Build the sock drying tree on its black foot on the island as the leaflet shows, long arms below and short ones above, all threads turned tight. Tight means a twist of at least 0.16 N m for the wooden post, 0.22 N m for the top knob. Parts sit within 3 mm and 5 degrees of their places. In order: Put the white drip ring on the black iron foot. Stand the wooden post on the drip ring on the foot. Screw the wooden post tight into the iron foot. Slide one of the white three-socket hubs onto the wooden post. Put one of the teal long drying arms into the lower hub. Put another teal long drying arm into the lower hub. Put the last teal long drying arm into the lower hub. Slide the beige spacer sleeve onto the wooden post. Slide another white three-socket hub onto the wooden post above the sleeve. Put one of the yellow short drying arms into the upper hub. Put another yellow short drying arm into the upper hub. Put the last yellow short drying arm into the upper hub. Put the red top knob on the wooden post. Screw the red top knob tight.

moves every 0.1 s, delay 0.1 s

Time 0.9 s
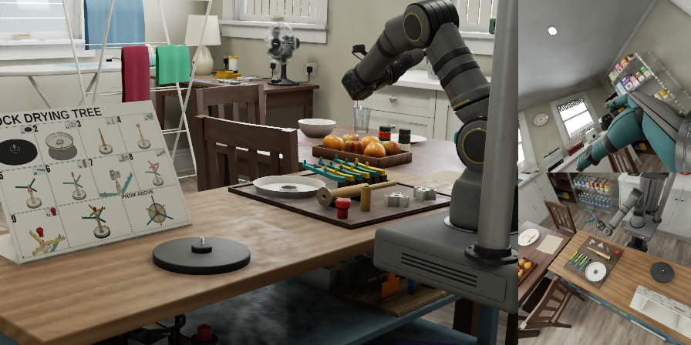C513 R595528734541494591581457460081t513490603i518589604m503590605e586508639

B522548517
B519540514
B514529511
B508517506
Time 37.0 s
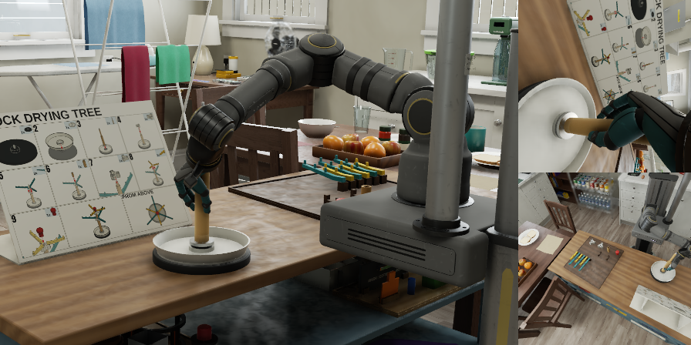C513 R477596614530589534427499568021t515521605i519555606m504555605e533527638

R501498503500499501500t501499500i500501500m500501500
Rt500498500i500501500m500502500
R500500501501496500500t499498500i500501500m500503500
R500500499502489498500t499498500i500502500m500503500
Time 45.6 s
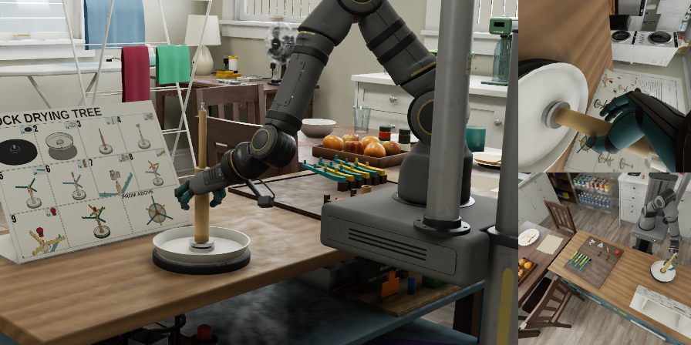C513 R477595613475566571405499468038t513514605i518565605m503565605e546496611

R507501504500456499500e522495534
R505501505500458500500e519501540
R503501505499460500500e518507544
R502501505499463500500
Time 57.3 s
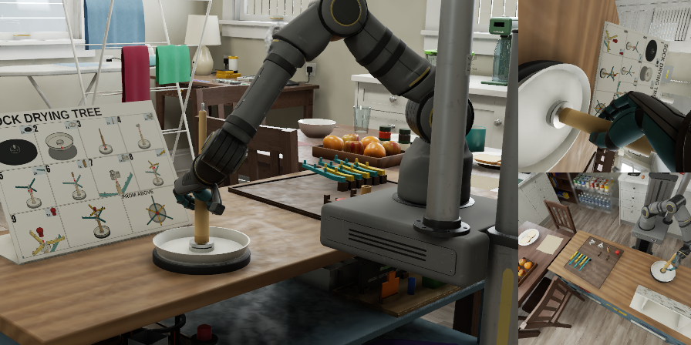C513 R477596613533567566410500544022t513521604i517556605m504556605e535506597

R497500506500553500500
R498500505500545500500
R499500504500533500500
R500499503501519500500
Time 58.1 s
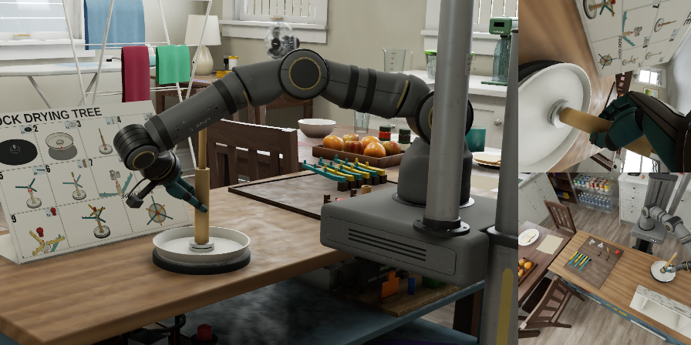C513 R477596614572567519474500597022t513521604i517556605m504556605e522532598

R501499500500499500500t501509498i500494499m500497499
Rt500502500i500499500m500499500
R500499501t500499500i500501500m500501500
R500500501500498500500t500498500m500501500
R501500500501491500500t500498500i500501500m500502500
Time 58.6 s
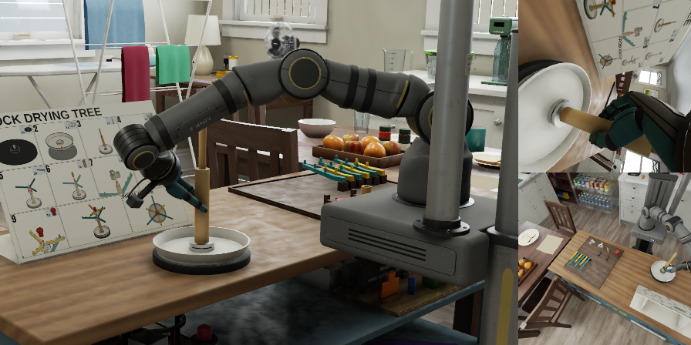C513 R477596614572567519474501597025t513521605i517558605m504557606e522531598

R501499499501480501500t500497500i500502500m500502500
R502499497500464501500t500494500i500507500m500507500
R504499496500450500500t500495500i500505500
R506499495500441500500t500497500
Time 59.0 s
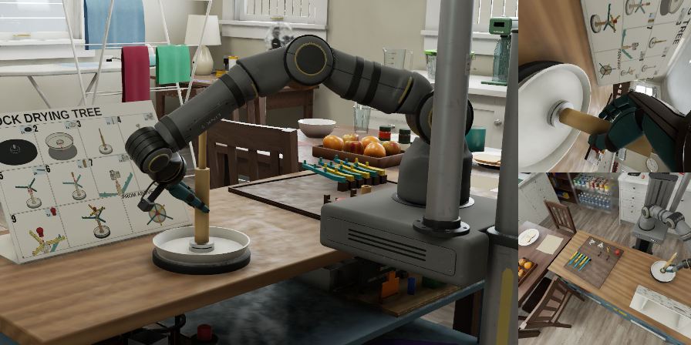C513 R476596614565567536452500588031t513517605i517561605m504561606e525523597

R507498496500438500500m500501499
R508499498500438500500
R509500499500439500500
R509501500499444499500
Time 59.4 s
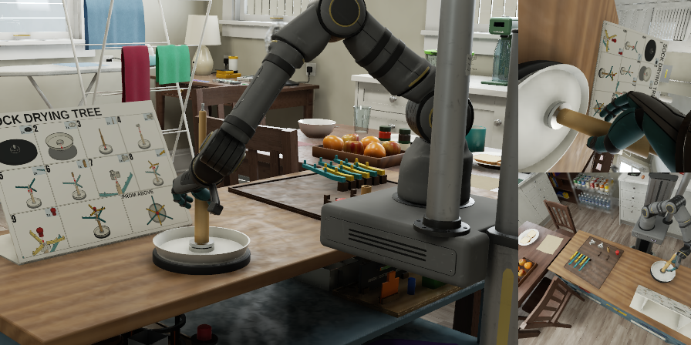C513 R476595613520566572404499527038t513514604i517564605m504565605e538502598

R509502501499449499500
R508502503500453499500
R507502504500456499500
R505501504499457499500e513495536
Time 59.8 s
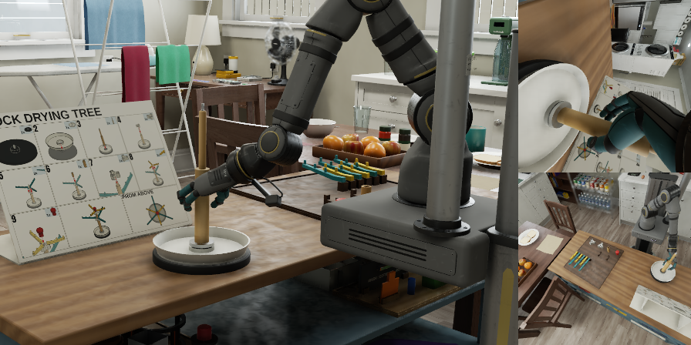C513 R478595613469566568409499459038t513514605i517564605m504565605e550492604

R504501504499458500500
R503500506499459500500
R502500506499459501500
R501500507499458501500
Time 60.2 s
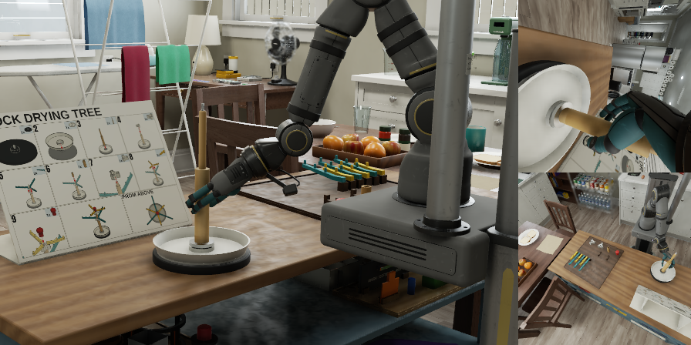C513 R478596613439567543443500418038t513514605i517564605m504565605e554491617

R501500507499458500500e492513523
R500500508499454500500e481518514
R499500507499447500500
R498501508500441499500
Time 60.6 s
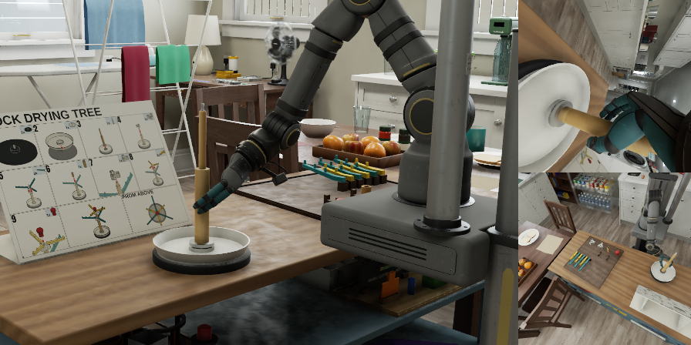C513 R478595614425566504495500400038t513514605i517564605m504565605e552495626

R498502509500438499500
R498502508500444499500
R498501506500456499500
R498500503500472499500
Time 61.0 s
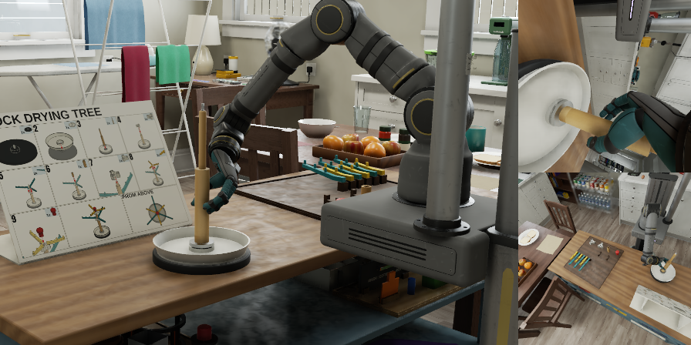C513 R478596615443566452565501424038t513514605i517564605m504565605e539510631

R499500501500486499500
hold
hold
hold
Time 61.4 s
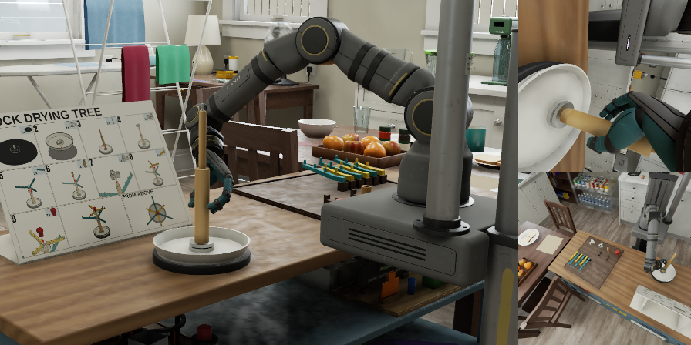C513 R478596615458567439582500443038t513514605i517564605m504565605e534517631

R500499500499501501500t500505500i501495500m500496500
hold
Rt500505500i500495500m500496500
Rt500505500i500494500m500496500
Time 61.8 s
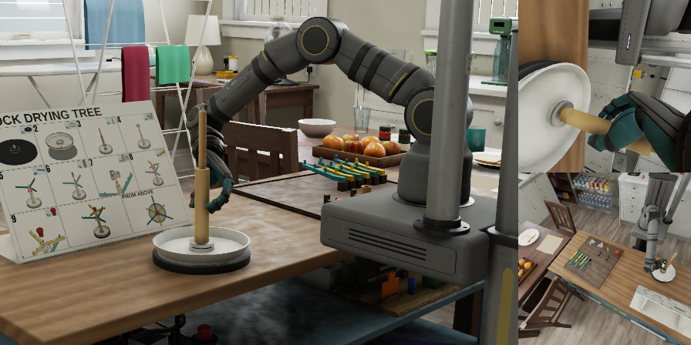C513 R478596615457567439582500442030t513518605i518560605m504561605e534517631

Rt500504500i500494500m500496500
R501500501500501500500t500504500i500499500m500496500
R502500500500508500500t500499500m500496500
R502500500500516500500t500505499i500494499m500499500
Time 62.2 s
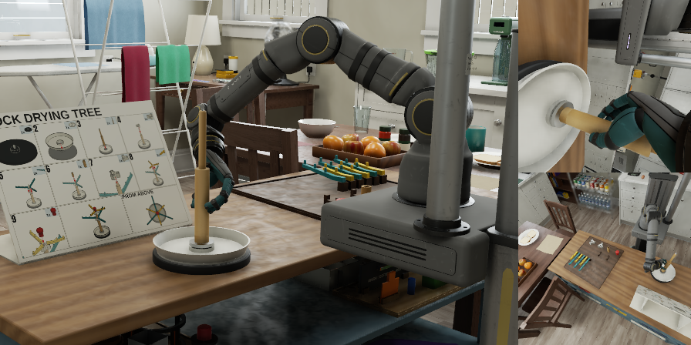C513 R478596615456567440581500441025t513520605i518558606m504558605e534517631

R503499498500531500500t501510498i499490498m500498499
R503499496499543500500t501513497i499490498
R503498495499551500500i499489497m500497499
R502498494499553500500t501513497m500497499
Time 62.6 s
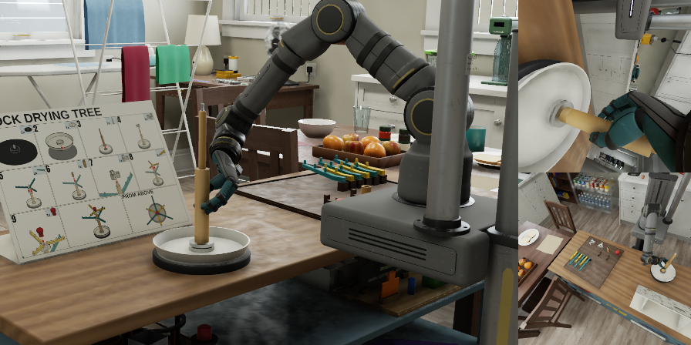C513 R478596615435566463549500413023t513522605i518557606m504557605e541508631

R501498494500553500500
R500499494500551499500t500513496
R500500495500548499500
R500500496499544499500
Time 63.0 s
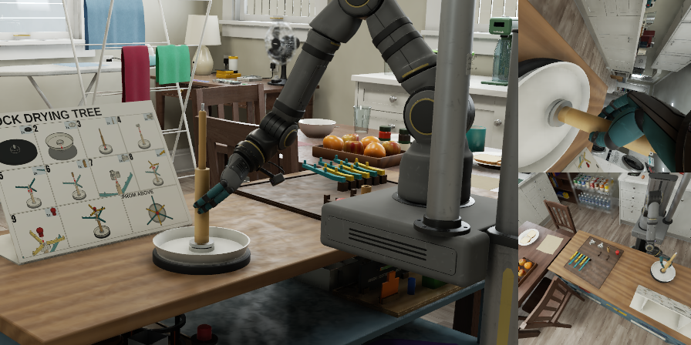C513 R478596614426566512483499401023t514521605i518556606m504556605e552495626

R499500496500542500500
R498499496500541500500
R498499497500541500500
R497499497500542500500
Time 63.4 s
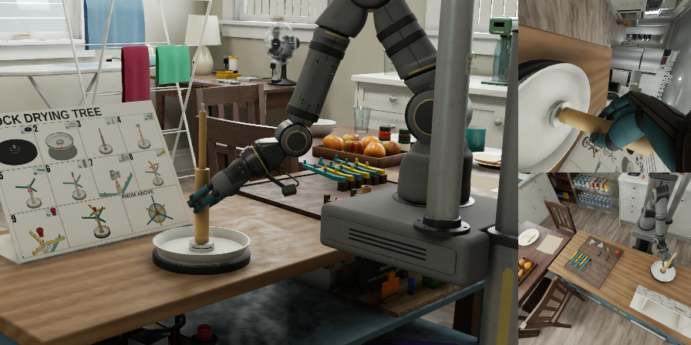C513 R478596613444567548434499425023t513521604i517556606m504556605e553491616

R496499497500543500500
R495499498500545500500
R494499498501548500500
R494499499501551500500
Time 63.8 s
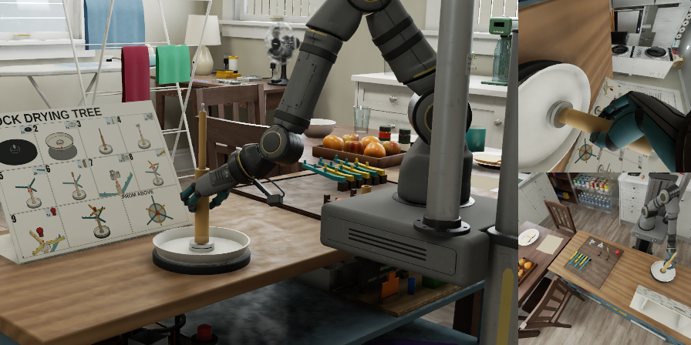C513 R478596613478568570404499471023t513521604i517556606m504556605e549493604

R494499500501553500500
R494499501500554500500
R494499502500554499500
R494500503500554499500
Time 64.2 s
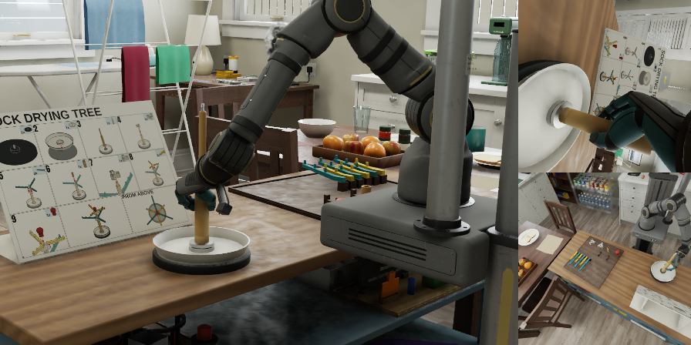C513 R477596614528568568408499538023t513521604i517556606m504556605e538502597

R495500504500554499500
R496499505500553500500
R497499504501544500500
R498499504501532500500
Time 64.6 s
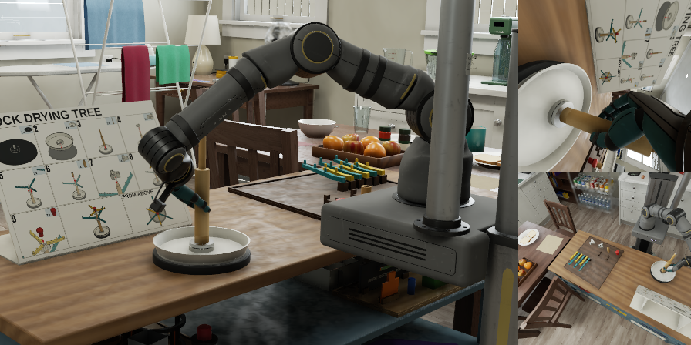C513 R477596614565568534453501588023t512521604i517556606m504557605e526520596

R500499502501519499500
R500499501
hold
hold
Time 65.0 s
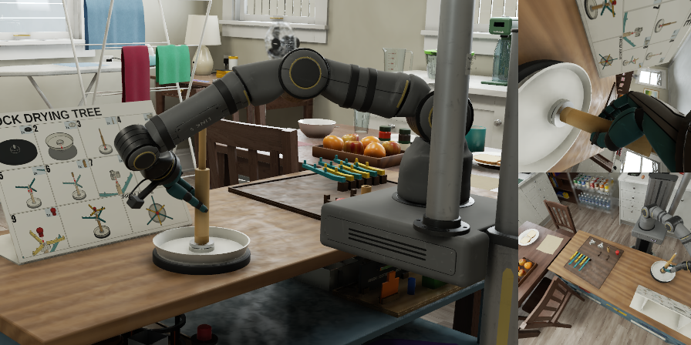C513 R477596614572567519474501596023t512522604i517557606m504557605e522531597

R500499501500500501500t501511497i500490497
Rt500505499i500496499m500499499
Rt500499500i500501500m500501500
R500499500501498500500t500499500i500501500
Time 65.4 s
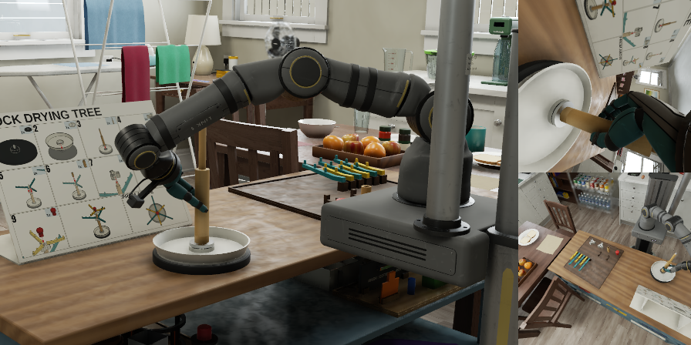C513 R477596614571567519473501596024t512521604i517558606m503557605e522531597

R500499500501492500500t500498500i500501500m500502500
R501499499501482500500t500498500i500502500m500502500
R502499497500465500500t500496500i500504500m500504500
R504499496500451501500t501495500i500506499m500505500
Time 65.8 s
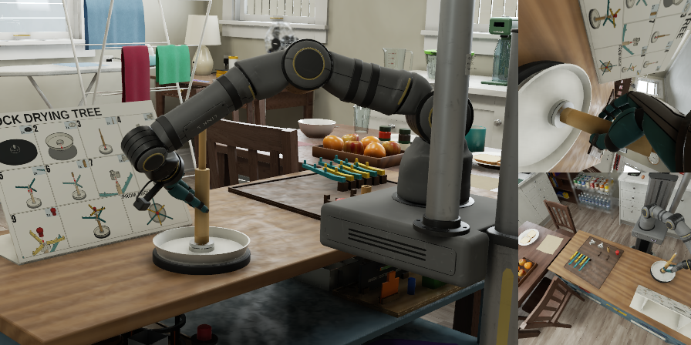C513 R476596614568567530459500591028t512519604i517560606m503560605e523527597

R505498496500443501500
R507499497501440501500i500502500e537446499
R508500497501440500500e539453502
R509501498500441499500t500499500
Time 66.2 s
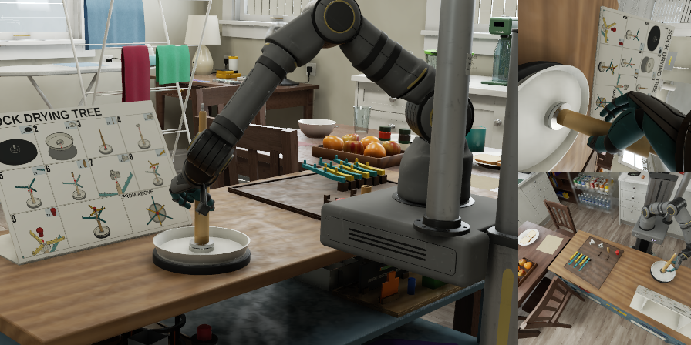C513 R476595613528567569408498539037t513515604i517565605m503564605e534507596

R509501500500444499500
R509501502500448499500
R508502502499453499500
R507502503499456499500
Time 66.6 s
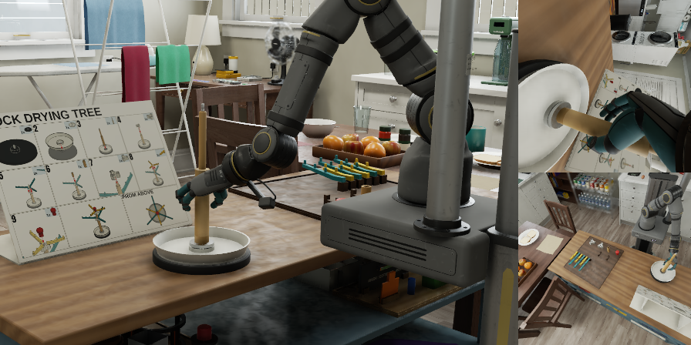C513 R477595613476566571405499469038t513514604i517565606m503565605e547494600

R506501504499458500500e512494535
R504500505500458500500e510498539
R503500506499458500500e508502539
R502500506499458500500
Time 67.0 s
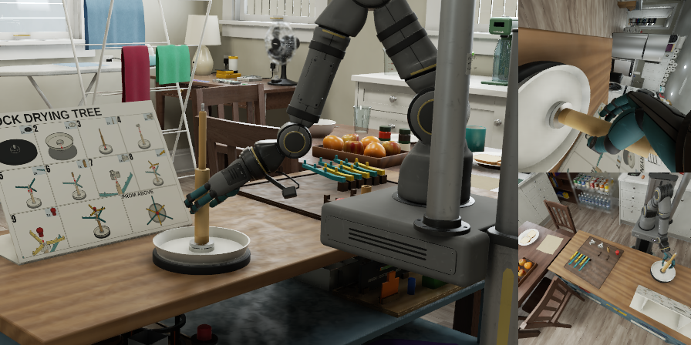C513 R478596613443567548436500424038t513514604i517565606m503565605e553491612

R502500507499458501500
R501500507499457501500e493513528
R500500508499452501500e484519523
R499500508500446500500
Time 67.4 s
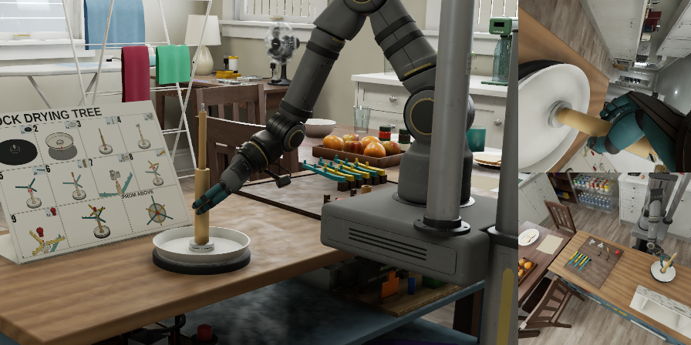C513 R479595613426566511485500401038t513514604i517565606m503565605e553494624

R499501509500441499500
R498502509500440499500
R498502508500449499500
R498502506500462499500
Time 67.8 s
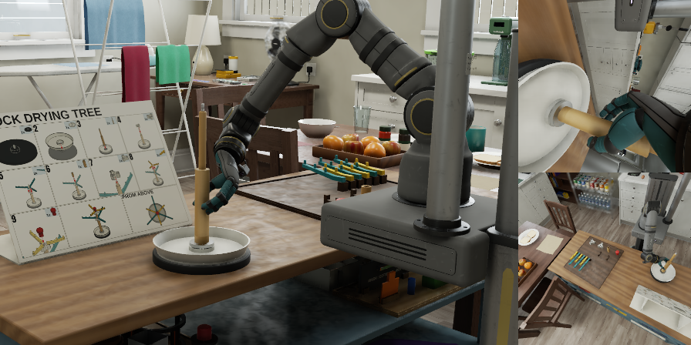C513 R478596614438566458556501417038t513514604i517565606m503565605e543505630

R499500503500477499500
R500500502
hold
hold
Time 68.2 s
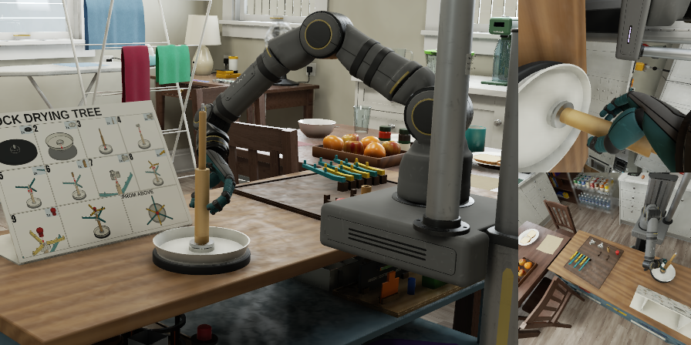C513 R478596615452567443577500436038t513514604i517565606m503565605e536515631

hold
R500499500t500504500i500495500m500497500
Rt500505500i500494500m500495500
Ri500494500
Rt500504500i500494500m500495500
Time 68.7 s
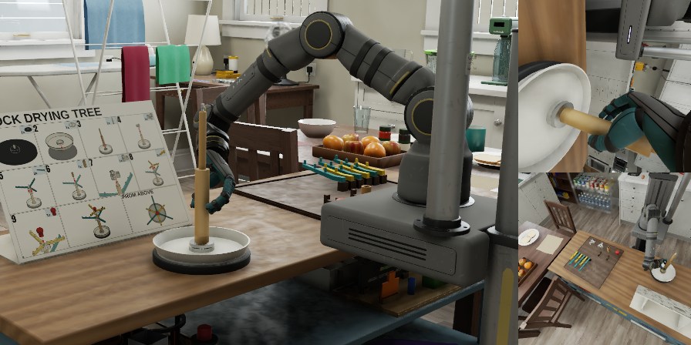C513 R478596615452567443577500436030t513518604i517560606m503561605e536515631

Rt500504500i500494500m500496500
R501500500500501500500i500499499m500495500
R501500500500506500500t500499500m500495500
R501500500500512500500t501510498i500490498m500498499
